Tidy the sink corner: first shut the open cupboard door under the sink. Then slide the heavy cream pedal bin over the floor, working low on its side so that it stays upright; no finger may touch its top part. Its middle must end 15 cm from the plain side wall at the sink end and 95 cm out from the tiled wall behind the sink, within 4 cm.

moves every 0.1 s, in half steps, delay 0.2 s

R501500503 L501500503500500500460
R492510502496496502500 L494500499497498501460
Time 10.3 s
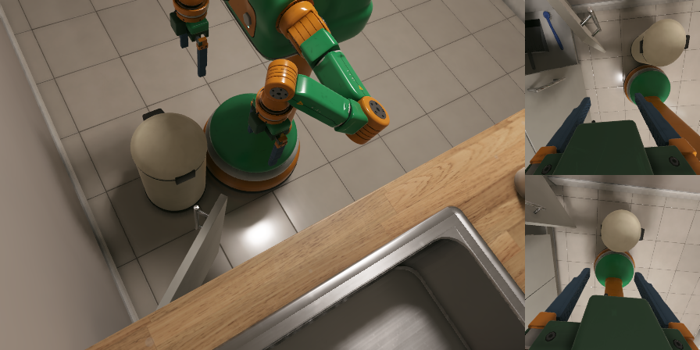C565 R488692407500600501450499587080e464639450 L530697355500600501451499587080e576659353

R478526501491490504500 L481502493496494502460
R460546501485482505500 L468504487493492503460
R443566501481478507500 L456506480490488505472
R435580503479476511500 L451508477489486507500
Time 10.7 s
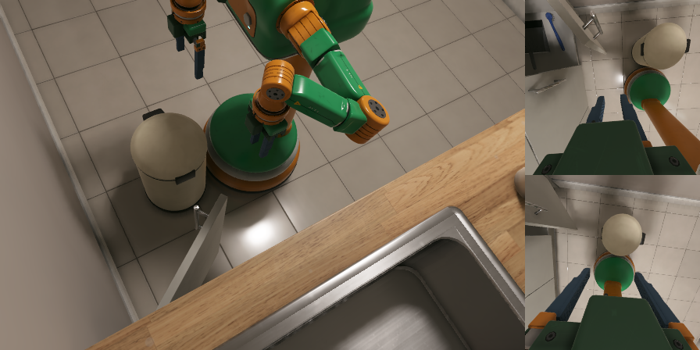C565 R485696406498600496446502584080e462641452 L528697353499600499448500586017e575657353

R436584508479476511500 L450508474489486507500
R441584513482478510500 L452508471489486507500
R444586520483480508500 L452508471488486509500
R447588526486482508500 L453510469488486509500
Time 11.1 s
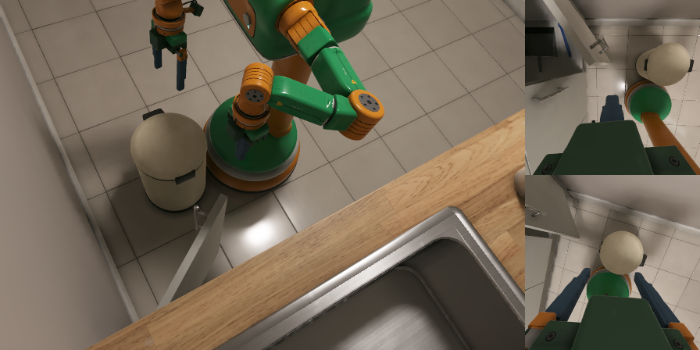C565 R472713407494598481432510572080e454651462 L517699348496600491440505580000e570651351

R450586533486484508500e492544568 L454510467488486509500
R455586538486484508500 L457510467487486506500
R460586546486484508500 L457512467487486506500
R467582555488484509500 L458514465489486507500
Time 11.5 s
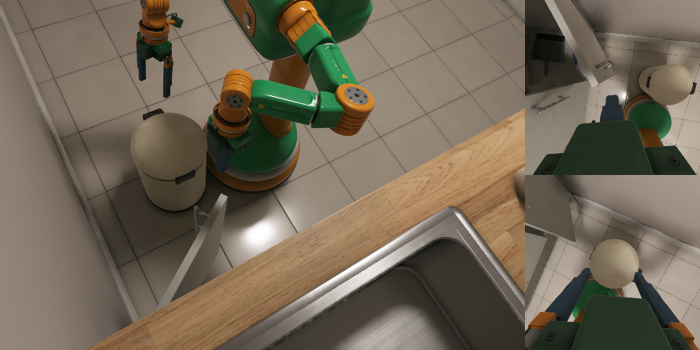C565 R461732413493595470422513561080e451663476 L507702341493598483432508573000e563646350

R473580563488484509500 L460514462488486509500
R482576568486484508500 L463516461488486509500
R489572575486484508500 L466518460488486509500
R499566582485480509500 L468520460487484506500e463488503
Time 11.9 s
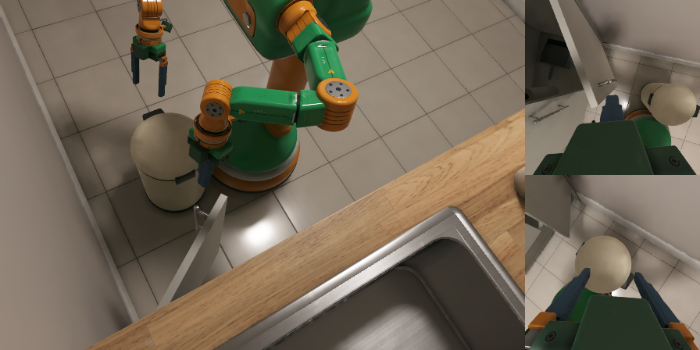C565 R455750425492591459414515549080e453671492 L499705333491596474425511565000e556643350

R512556584483478508500 L471522459487484506500e462488505
R525540578480476509500 L475526457488486509500e465494504
R536524564478474510500 L479530457488486509500e467500504
R544506548478472510500 L486532458489486507500e468506502
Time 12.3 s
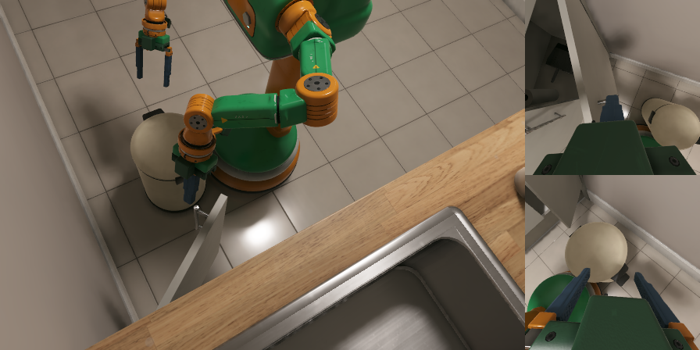C565 R456763442494585447407515534080e460676507 L492710324491593465417512555000e547641350

R547492531479472511500 L492536460487486506500e471510501
R543484514482476510500 L496534465489488507500e476508502
R535484505484482507500 L498528473491490506500e482506503
R523488500489488503500 L500516484493494503500
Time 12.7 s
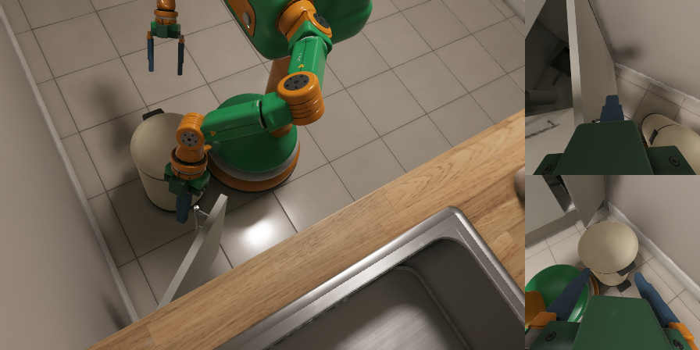C565 R465764451500575434401510512080e469677518 L489718315491590457412513545000e541642351

L501506494
hold
hold
hold
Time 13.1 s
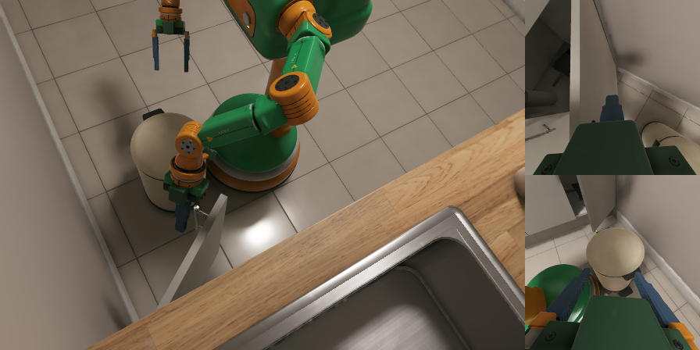C565 R468761451504571429400509504080e472677520 L489721313491588454410513542000e538643351

hold
hold
R503502502
L503498502
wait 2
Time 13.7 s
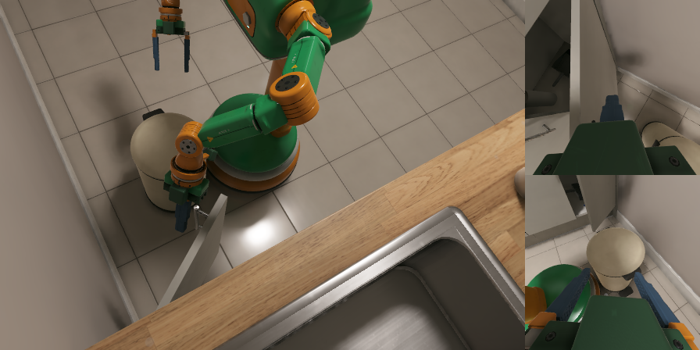C565 R469762452504571429400509504080e472677520 L489721313491588454410513542000e538643351

hold
L515502491499498502500
L532502482
L544500478497494501500
L550500476495492501500
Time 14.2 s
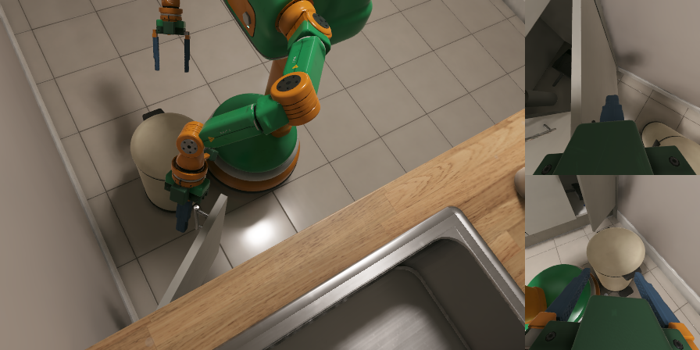C565 R469762452504571429400509504080e472677520 L490721312491588453410512541000e539643351

L554500472490488501500
L563502466486484501500
L569500460483480501500
L569500456483478501500
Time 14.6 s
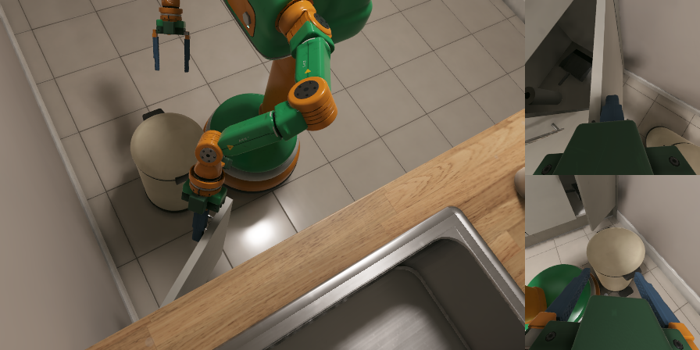C565 R469762452504571429400509504080e472677520 L500721307492586450408513536000e547644349

L565500451484480500500
L562498449482480499500
L555498449482482499500
L545498453485484498500
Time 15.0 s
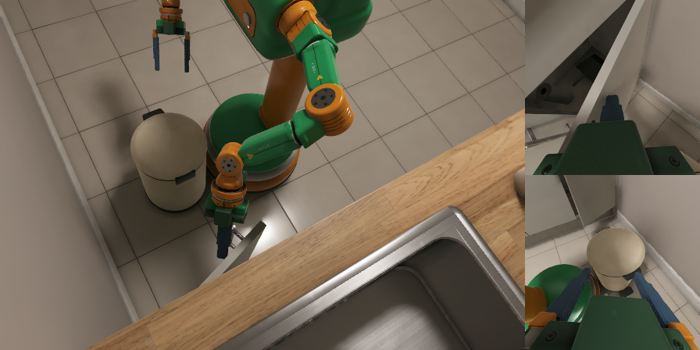C565 R469762451504571429400509504080e472677520 L514722297499580439403515521000e555646349

L538498457488486497500
L529498464489488498500
L520498470491490499500
L516498477494492499500
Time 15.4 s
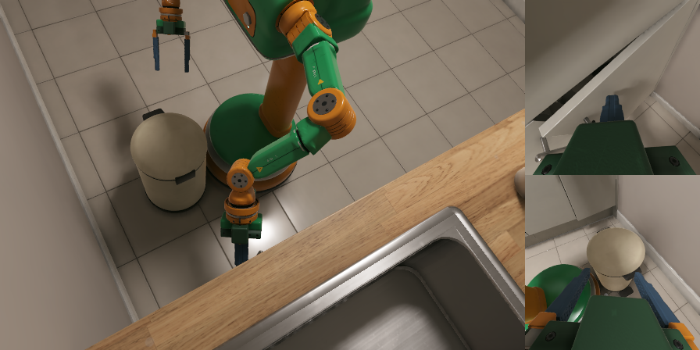C565 R469762451504571429400509504080e472677520 L524722287508573432402518507000e556649348

L509498489
R502500501
hold
hold
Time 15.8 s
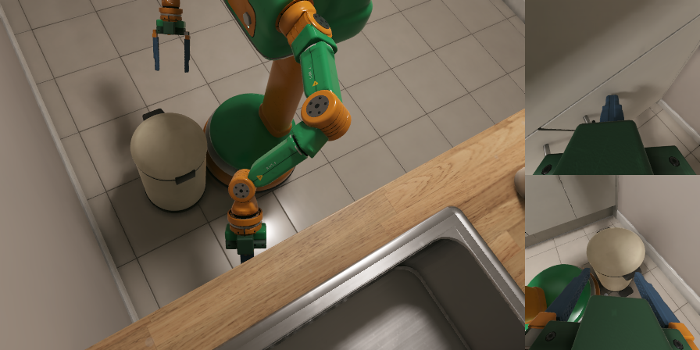C565 R469762451504571429400509504080e472677520 L527722281512570429402519501000e554650348

L495480523492500502500
L488458547484500507540
L484438561478498510500
L484426565475496510540
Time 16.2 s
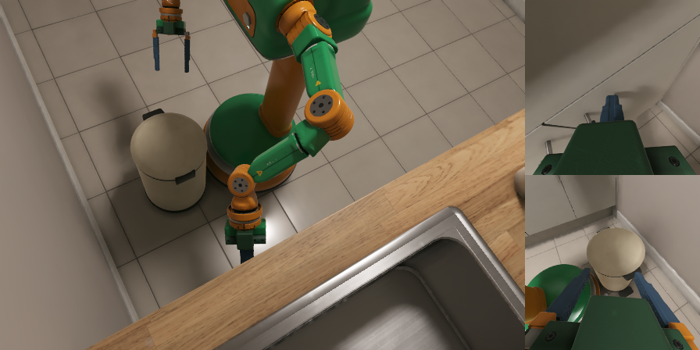C565 R469762451504571429400509504080e472677520 L526719285511567427402518501000e555649348

L483420567475496510540
L484418565475498510532
L487416564475498510500
L488416563475496510500
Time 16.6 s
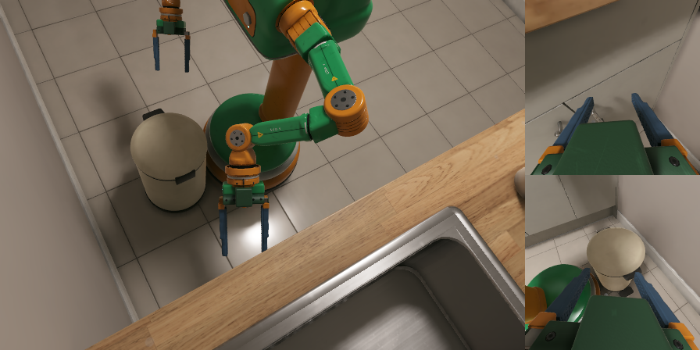C565 R469762451504571429400509504080e472677520 L522703298507554416400509497078e563647350

L487424555476496509500
L489440545481496505500
L495464527489498503500
hold
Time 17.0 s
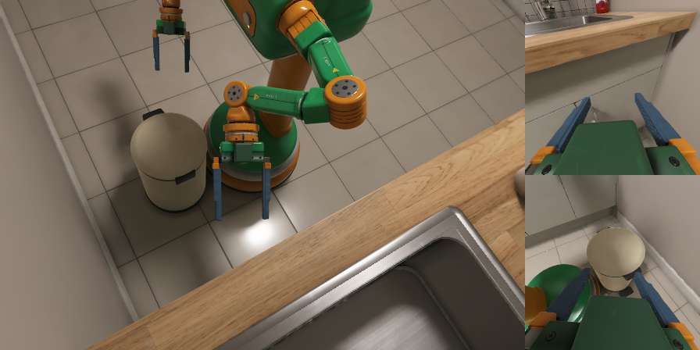C565 R469762452504571429400509504080e472677520 L519687311505540409400501495080e561642350

hold
hold
hold
R500502500 L502502501
